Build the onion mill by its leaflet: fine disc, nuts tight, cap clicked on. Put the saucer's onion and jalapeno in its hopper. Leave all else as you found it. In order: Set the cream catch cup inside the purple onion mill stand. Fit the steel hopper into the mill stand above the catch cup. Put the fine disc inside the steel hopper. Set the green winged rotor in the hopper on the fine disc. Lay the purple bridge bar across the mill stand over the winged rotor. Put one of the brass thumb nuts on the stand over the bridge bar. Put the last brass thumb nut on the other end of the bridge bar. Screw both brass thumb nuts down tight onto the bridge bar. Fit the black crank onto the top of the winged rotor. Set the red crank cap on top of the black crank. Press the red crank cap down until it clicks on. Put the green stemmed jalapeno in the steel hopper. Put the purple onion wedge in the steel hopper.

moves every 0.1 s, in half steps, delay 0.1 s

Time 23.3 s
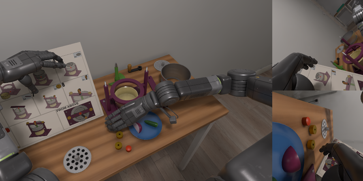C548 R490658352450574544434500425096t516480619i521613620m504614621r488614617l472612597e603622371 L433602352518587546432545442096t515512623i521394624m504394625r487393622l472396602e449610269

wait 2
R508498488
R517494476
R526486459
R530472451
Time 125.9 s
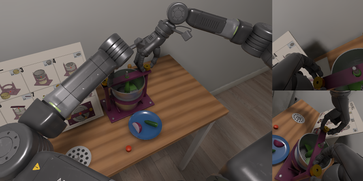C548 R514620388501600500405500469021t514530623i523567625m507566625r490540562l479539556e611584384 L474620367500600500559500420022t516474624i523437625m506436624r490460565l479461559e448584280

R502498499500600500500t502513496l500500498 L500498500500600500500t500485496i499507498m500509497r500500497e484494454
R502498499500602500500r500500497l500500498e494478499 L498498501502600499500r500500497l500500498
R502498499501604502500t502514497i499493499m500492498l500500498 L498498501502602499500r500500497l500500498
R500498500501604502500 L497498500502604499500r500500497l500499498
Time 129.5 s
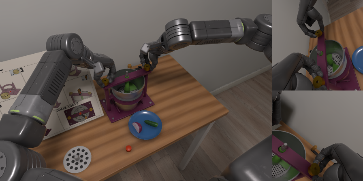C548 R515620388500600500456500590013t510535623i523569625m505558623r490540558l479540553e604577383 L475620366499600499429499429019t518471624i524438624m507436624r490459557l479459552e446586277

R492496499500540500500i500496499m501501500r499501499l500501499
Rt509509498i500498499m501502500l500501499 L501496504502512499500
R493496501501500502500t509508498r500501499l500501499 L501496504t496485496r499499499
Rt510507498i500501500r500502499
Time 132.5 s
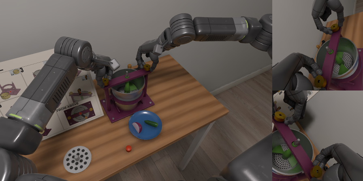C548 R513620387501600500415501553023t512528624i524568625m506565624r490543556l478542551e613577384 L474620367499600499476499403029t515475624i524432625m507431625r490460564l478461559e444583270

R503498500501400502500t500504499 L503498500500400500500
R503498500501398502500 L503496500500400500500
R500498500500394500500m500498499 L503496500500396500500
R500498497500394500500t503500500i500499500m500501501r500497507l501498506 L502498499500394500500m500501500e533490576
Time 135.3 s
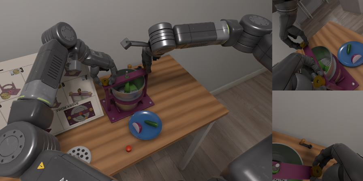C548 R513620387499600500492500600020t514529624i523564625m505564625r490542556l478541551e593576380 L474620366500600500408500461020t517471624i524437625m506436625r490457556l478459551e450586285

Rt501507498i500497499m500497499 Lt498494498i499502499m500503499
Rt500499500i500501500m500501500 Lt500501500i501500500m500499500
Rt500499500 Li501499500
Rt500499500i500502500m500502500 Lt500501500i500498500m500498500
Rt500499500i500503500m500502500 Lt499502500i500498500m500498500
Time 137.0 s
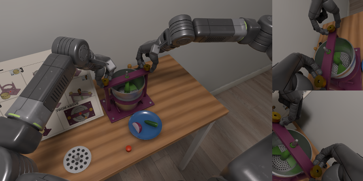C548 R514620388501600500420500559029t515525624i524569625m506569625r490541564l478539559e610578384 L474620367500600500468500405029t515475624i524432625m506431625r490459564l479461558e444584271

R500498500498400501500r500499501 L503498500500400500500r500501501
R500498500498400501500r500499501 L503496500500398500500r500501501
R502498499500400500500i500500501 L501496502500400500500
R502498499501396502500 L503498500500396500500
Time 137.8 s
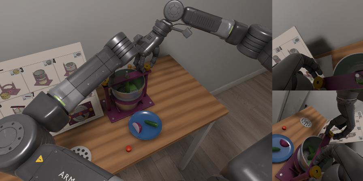C548 R513620388499600499417499444024t515527625i524566626m506566625r490540566l479539560e605585383 L474620367500600501579500439027t515476624i524433625m506434625r490460566l478461560e450581285

R503498498502572499500t500505498i500497498m500499499l500500499 L502498496498572501500t500498500i500499500m500499500
R502498499500600500500t501512496i499494498m500497498r500500497l500500497 L501498494500598500500t500492499i500501500m500502499r500500499l501500499
R502498499501606502500t502517495i499492498m500494498 L500498497500606500500t500486497i499504499m500505498r500500497l501500497e475506433
R500498497501602502500t502515496r500500497l501500497e525478503 L500498500500604500500t501483495i499507498m500507497e482498445
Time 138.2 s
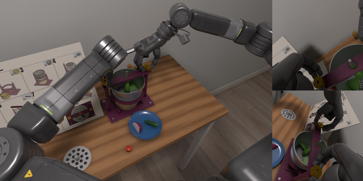C548 R514620388501600500402501478021t515529624i524565625m506565624r490540565l479539558e612584384 L474620367500600500552500415024t516474624i524434625m506435625r490460566l479461560e447581278

R500498497501602502500i499492498m499494498r500500497l501501498 L498498501502604499500m500507497r500500497l501500497
R500498500498602501500l501501498 L498496501502602499500t500484496i499505499m500508498r500500497l501499497
R500498500498602501500t503515496r500500497l500500498 L498496501502602499500m500508498r500500497
R500498500500604500500 L500496503502604499500r500500497l500500498
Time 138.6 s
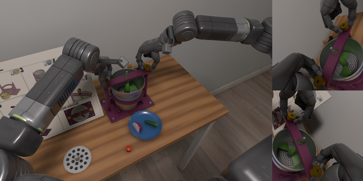C548 R514620388500600500414500550020t514530624i524564625m506564624r490540561l479540555e614580384 L474620366499600499479499402020t517472624i523437624m506436625r490460561l479461555e444582270

R500498500500604500500i498492498r500501497l500500498 L500498503502604499500t498485495r500499497l500500498
R500498500500612500500e411484481 L500498503502610499500e524510565
R500496500500614500500 L500496503502612499500
R500496500502582499500r500501498l500501499 L500496503500582497500i500506498r499499498l500499499
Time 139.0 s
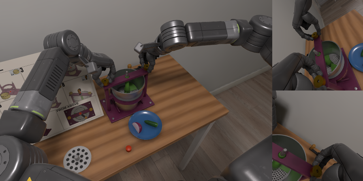C548 R514620388499600500467500594020t515529624i524564625m506564624r490541558l479540553e602578383 L474620366499600500421499438020t518471624i523436625m506437625r490459558l479460553e446585277

L502496503500540497500
hold
R503496500499502498500t504516495r500502499l500501499 Lt496486496r500499499l500499499
hold
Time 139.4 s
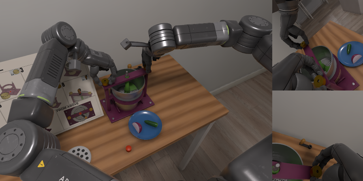C548 R513620388499600501492499600020t514529624i523564625m505564624r490542556l478541552e593577380 L474620366500600500408500462020t518471624i524436625m506437625r490458557l478459552e450585285

hold
L503498500
hold
hold
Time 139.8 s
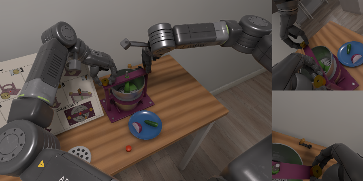C548 R513620388500600500492500600020t515529624i523564625m505564624r490543556l478542551e593577380 L474620366500600500408500462020t517471624i524437624m507436625r490458556l478458551e450585285

hold
R501496502500498500500t502510498i499495499m500497499 L501496502500498500500t498491498i499503499m500505498
R501496502500488500500t500502500i500499500m500499500 L501496504500488500500t500498500i500501500m500501500
R501498502499450498500t500499500i500501500m500501500 L501496504501450502500t500501500i500499500m500499500
R503498500499410498500t500499500i500502500m500502500 L500498503501408502500t500501500i500498500m500499500
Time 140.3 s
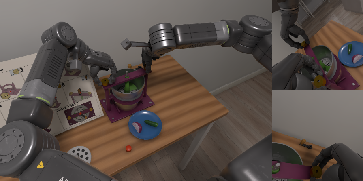C548 R513620388500600501487499599022t514527624i523564625m505564625r490543556l478542551e594577380 L474620367500600500410500457022t518473624i524436625m507436625r490458556l478458551e450585285

R504498499499390498500t500499500i500503500m500503500e591510522 L502498499500390500500t499502500i500498500m500497500
R506498498500390500500 L504496499502392499500
R504498499498394501500t500500499m500501500e570506511 L507496499502396499500
R504500499498396501500t500500499 L504496499502396499500m500498500r500500501l500500501
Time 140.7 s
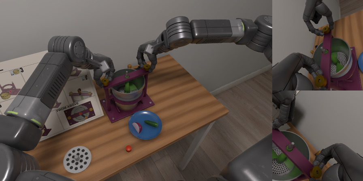C548 R513620388501600501428500569026t515526625i523567625m505567625r490543556l478542551e608578384 L474620367499600500457500410026t517475624i524433625m507433625r490458556l478458551e445584273

R503498500498398501500i500501500r500499501l500500501e534510504 L503498500500398497500
R503498500498398501500 L501496502500398500500
R501498502498398501500i500501500r500500501 L503498500500398500500
R503498500498396501500 L503496500500396500500
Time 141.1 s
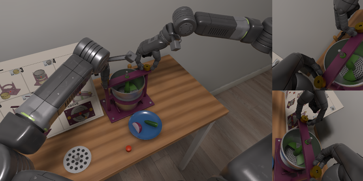C548 R514620388501600500400501509027t515526624i523568625m505567625r490542556l478542552e615580384 L474620367500600500522500402028t516476625i524433625m507432625r490458557l478458552e444581271

R502498499501390502500r500499502l500500501 L503498500500390500500t500499499
R502498499501402502500t500502501i500496500m501498501r500498509l501497508 L502498499498402501500t499495500i499502501m500504500r500502509l501503508
R500498497501438502500t500503501i500495500m501497501r500498509 L502496499498438501500t499496499i499500500m500502499l501502507
R502498496500490500500t500504500m501496500 L500496497498488501500t500491498i499502499m499503498r500501505l501501504
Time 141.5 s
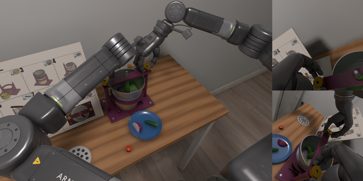C548 R513620388500600500416500446025t515526624i523566625m506566625r490541563l478540557e606585383 L474620367500600500577500436025t516474624i524434626m507434625r490460562l478461557e449580283

R503498498500546500500i500499499m500499499e538490506 L500498497500546500500t501485496i499505498m499505498r500499498l501499498e484498467
R503498498500586500500t501510497i500496498m500497498r500500498l501500498 L500498497500586500500t502483495i499506498m500505498r500500497
R502498499500602500500t503516495i499493498m499494497r500500497 L499496498500602500500t501484496m500505499r500500497l501500498
R500498497500602500500i499492498m499493497l501500497 L497498500500602500500m500505499r500500497l500500498e478504441
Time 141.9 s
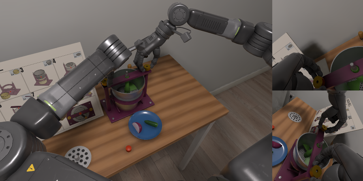C548 R514620388500600500403500475021t514529624i524565625m506565625r490540565l479539558e610584384 L475620367500600500554500416020t517471624i523437624m506436624r490460562l479460556e447579280

R500498497501600502500t503515496i499491498m500492497r500500497l501500497 L497496500500602500500t499485496m500506498l500500498
R500498497501600502500e497478500 L497496500502600499500r500500497l500500498e491502469
R502498499501602502500t504515496r500500497l500500498 L497496502502602499500l500499498
R499498498500604500500r500500497l500500498 L497496502502602499500t498485495r500499497l500499498
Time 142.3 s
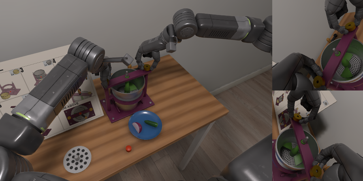C548 R514620388500600500408500540020t513529624i524564625m507565624r491540561l480539555e615579384 L475620366500600499491499400020t517471624i523437624m506436624r490460559l479460554e444580270

R499498498500602500500 L497496502502602499500
R499498498502606499500r499501497l500501498 L497496502502606499500
R500498500502616499500e407484480 L498496504502616499500t496485495r499499499l500499499
R499496498502606499500 L498496504503606498500
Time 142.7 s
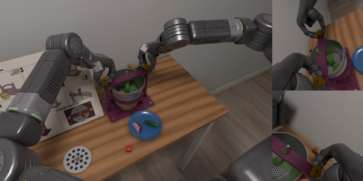C548 R514620388500600499446501584020t514529624i524564625m507564624r490540558l479539553e605577383 L474620366499600499437499422020t518471624i523437624m506436624r490459557l479459552e446584275

R499496498503566500500m499493498r500501499l500501499 L501496504503568498500
Lt495486496i499505499r500499499
hold
R500496500500502500500t505516496r500501499l500501499
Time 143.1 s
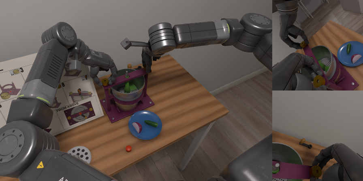C548 R514620388500600500492500600020t514529624i524564625m506564625r490542557l478541551e594575380 L474620366500600500408500461020t518471624i523436624m506435624r490458556l478458551e450585285

R500496500
hold
L503498500500500500500
hold
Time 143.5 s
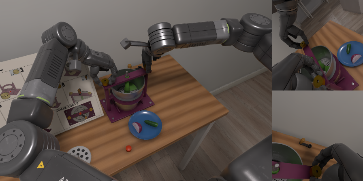C548 R514620388500600500492500600020t515529624i524564625m506564625r490542556l478542551e593575380 L474620366500600500408500461020t518471624i523436624m506436624r490457556l478458551e450585285

Lt494486496i500505499
hold
L502498499500500500500
hold
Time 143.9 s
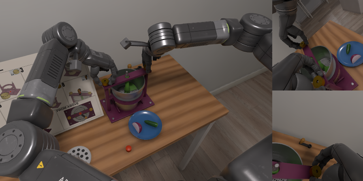C548 R514620388500600500492500600020t515529624i524564625m506564625r490542556l478542551e593575380 L474620366500600499408499461020t515471624i524437624m506435624r490457556l478458551e450585285

Lt498486496i499503499
hold
hold
L502498499500500500500t500486496m500508497
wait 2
Rt503517495m500495498r500501500
Rt502511497i499494499m500497499 Lt501491497i499502499m499505498
Rt500503500i500499500m500499500r499500500 Lt500498500i500501500m500501500
Rt500499500i500501500m500501500r500499500 Lt500501500i500499500m500499500
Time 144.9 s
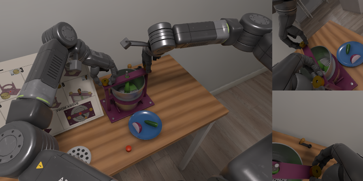C548 R514620388500600500492500600022t515527625i524565626m506564625r490543556l478542551e593575380 L474620365500600499408499461021t514472624i524436624m507433624r490457556l478458551e450585284

Rt500499500i500501500m500501500 Lt500501500i500499500m500499500
Rt501498500i500502500m500502500 Lt500502500i500498500m500498500
Rt501498500i500503500m500502500 Li500498500
Rt501497500m500503500 Li500498500m500499500
Rr500500501l500500501 Li500499500
Rt500499500i500501500m500502500r500499504l500498504
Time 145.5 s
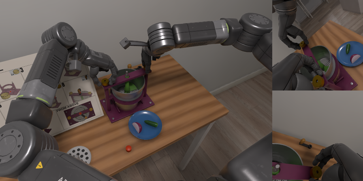C548 R513620388500600500492500600028t515524625i524568625m506567625r490542556l478542551e593575380 L474620365500600499408499461026t514473624i524434624m507431625r490457556l478458551e450585284

Rl501497504 Lt500501500r500500501
Rt500501500r500499506l500499504 L503496500m500501500r500503503l500500503
R504498499500498500500r500499505l500500503 L502496506502498499500t501501500i500499500r500502506l501502505
R503498500500482500500r500499504l500500503 L502496509502484499500i500498501m500500501r500501504l500501503
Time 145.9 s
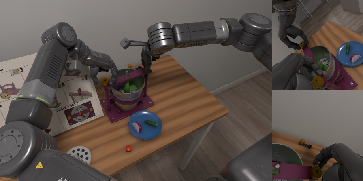C548 R513620388500600500492500600030t515523625i524569626m506569625r490541561l478539555e593575380 L474620365500600499408499461027t514474624i524433624m507431625r490458557l478458552e450585284

R503498500500440500500 L501498507503442500500r500500503l501502503
R503498500500404500500r500500502l501500502 L501498502501404502500r500500502l501502503
R506498498500390500500e591510522 L503496498500388500500r500500502
R505498496500392500500 L505496496502394499500r500500502l500500502e480476447
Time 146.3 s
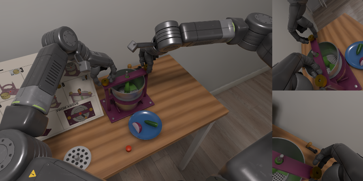C548 R513620388500600500460500592030t515524625i524569626m506569625r490540565l478539558e601576382 L474620367499600500425499433028t514475624i524432625m507431625r490460562l479461557e447585278

R502498499500396503500l500500501e566506509 L503496500502398499500r500500502
R500498500500398503500 L503496500502398499500r500500502e496482485
R503498500498398501500 L503498500500398500500
R503498500498400501500 L503498500500400500500t501500500
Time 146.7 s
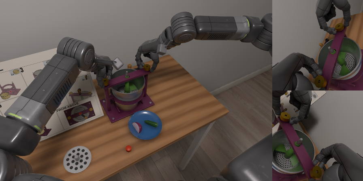C548 R513620388501600500411500545030t515524625i524569625m506569625r490540566l479539559e614577384 L474619367500600500485500401029t514475624i524431625m507431625r490460565l479461559e444581270

R503498500498400501500 L503498500500400500500
R500498500500398503500 L503498500500398500500
R502498499501394502500 L503498500500394500500
R502498499501406502500t500505500i500495500m500496500 L502496499498406501500t500501500i500505500m500505500e533490576
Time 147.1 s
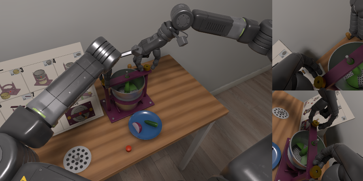C548 R514620388501600500401501490030t515524625i524569625m506569625r490540566l479539560e612583384 L474620367501600500541500409029t515476624i524431625m507431625r490460566l479461559e446580276

R502498496501444502500t500506500m500495500 L500496497498444501500
R502498496500494500500i500495500m500495500 L500498497498494501500t500498500i500501500m500501500
R503498498502550499500t500505498i499498499m500499499 L502498496500550500500t501491499i500502499m500502499r500500499
R503498498502588499500t500511496i499496498m500497498r500500497l500500498 L502498496500588500500t501485497i499505498m499505497r500500497l500500498
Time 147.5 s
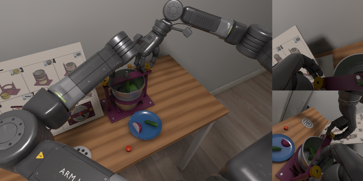C548 R513620388500600500417500445023t515527625i524565626m506565625r490540566l479539560e605585383 L474620367500600500578500438026t515476624i524435625m507435626r490460566l479461559e450579285

R503498498501604502500t502517495i499494498m500495497 L500496497500602500500t501482495i499507498m499507497l501500497e472506430
R500498497500602503500i499492498m500493497r500500497l501500497 L499496498500600500500r500500497e479498438
R499498498498600501500m500492497r500500497e511478501 L497496500500600500500i499506499m500508498r500500497l501499497
R499498498500600500500t503515496i498492498l501501498 L496496501502600499500t499485496
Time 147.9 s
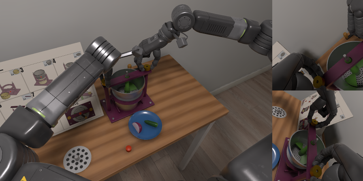C548 R514620388500600500400500502020t514530624i524565625m506565625r491540563l479539557e615581384 L475620366500600499530499404019t517471624i523438624m506436625r490460562l479461557e445580273

R499498498500602500500r500500497l500500498 L497496502502604499500m500508497r500500497l500500498
R500498500500602500500r500500497l500500498 L497496502502602499500l500500498e504516512
R500498500500604500500 L497496502503604500500m500507497r500499497l500500498
R500498500500608500500t504516496r499501498l500501498 L497496502502606499500
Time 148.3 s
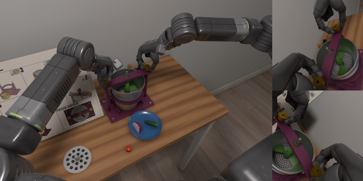C548 R514620387500600500422500563020t514529624i524564625m506565624r491540560l479540554e611578384 L475620366500600499465499406019t517472624i523438625m506437625r490460559l479460554e444582271

R500498500500616500500 L497498502502616499500t497484495l500499499
R500496500500604500500e412490476 L498496504502604499500
R500496500502562499500t503516495r500501498l500501498 L500496503503564498500t495485496r500499499l500499499
R503496500502524499500
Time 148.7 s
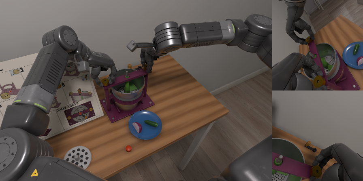C548 R513620387499600500481500598020t515529624i523564625m506565624r490541558l478541553e596576381 L474620366500600499413499451019t518471624i524437625m506436625r490459557l478459552e449585283

hold
Rr500502499 L501496504t495486496r499498499l500499499
hold
Lt495487496i499505498m500506498
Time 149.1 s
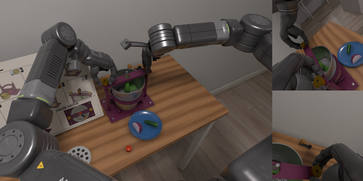C548 R513620387500600501492499600020t515529624i523564625m506565624r490542556l478542551e593576380 L474620366500600500408500461020t517471624i524437625m506436625r490457556l478458551e450585285

L503498500500500500500t495488496
hold
hold
hold
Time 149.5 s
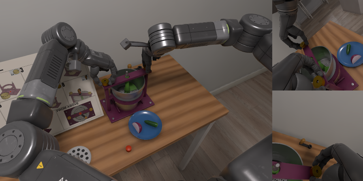C548 R513620387500600500492500600020t515529624i523564625m506564624r490543556l478542551e593576380 L474620366500600499408500461020t515471624i524437625m507435625r490457556l478458551e450585285

Rm500494498
Rt502508498i500497499m500497499 Lt499494499i500502500m500503499
Rt500499500i500501500m500500499 Lt500501500i500499500m500500501
Rm500501500 Lm500499500
Rt500499500i500502500m500502500 Lt500501500i500498500m500498500
R502498499t500499500i500502500m500502500 Lt499502500i500498500m500498500
Rt500498500i500503500m500503500 Lt499502500i500497500m500497500
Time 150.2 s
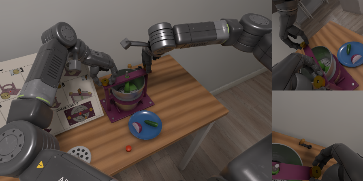C548 R513620388500600500492499600025t515526625i524566625m506566624r490543556l478542551e593576380 L474620366500600500408500461024t516474624i524435625m507434626r490457556l478458551e450585285

Rm500501500 Lt499502500
Lt500501500
Rm500501500r500499502l500499501
Rt501500500m500500501r500498506l501498505 Lt500499500i500501500m500501500
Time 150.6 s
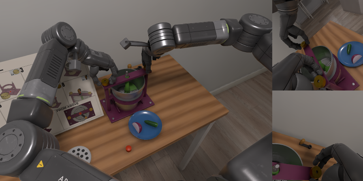C548 R513620388500600500492499600029t514524625i524569625m506568624r490543556l478542551e593576380 L474620366501600500408500461028t515476624i524433625m507431626r490457556l478458551e450585285

Rm500500501r500499504l500499504 Lm500501500
R503498500500496500500r500499506l500499503 L500496503501496502500i499500500m500500499r500501502l500501501
R503498500500468500500r500499505l501498503 L501496504501468502500i500499500m500499500r500502506l501502505
R503498500499424498500m500501500r500499505 L502496503500424503500i500498500r500501505l500501504
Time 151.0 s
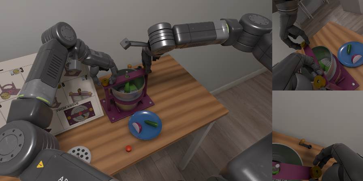C548 R513620388500600500492499600029t515524625i524569625m506568625r490541560l478540555e593576380 L474620366501600500408500461027t515475624i524433625m507432626r490457556l478458551e450585285

R504498499500394500500r500500502l501499502e590508523 L504498499500394500500l501501506
R504498499498390501500r500500501 L503496498502390499500r500502504l501501504
R504498499500394503500l500501501 L503496498502396499500
R503498500498396501500e557508508 L503498500500398500500r500501503
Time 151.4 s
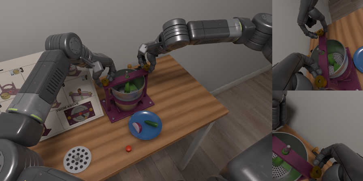C548 R513620388501600500439500579029t515524625i524569625m506569625r490540566l479538558e607577383 L474620367499600500444500417028t515475624i524431625m507431626r490459562l478460558e445584273

R501498502501398502500l500501501 L504498502500398500500l500500501
R502498499498400501500 L503498500502398499500r500499501
R502498499498402501500 L503496500502400499500
R503498500498400501500 L503496500500400500500t501500500
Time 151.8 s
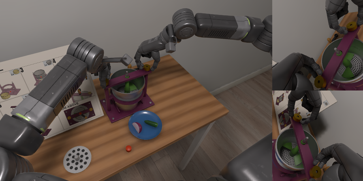C548 R513620388501600500403501524030t515524624i523569625m506569625r490540566l479539559e615579384 L474620367500600500507500400029t514475624i524431625m507431626r490460565l478461559e444581271

R502498499501396502500 L503496500498396501500
R502498499501392502500t500502500m500499500 L503498500500392500500m500502500r500500501
R500498497500420503500t500505500i500496500m500495500 L502498499500420500500i500503501m500506500e529490562
Rt500505500
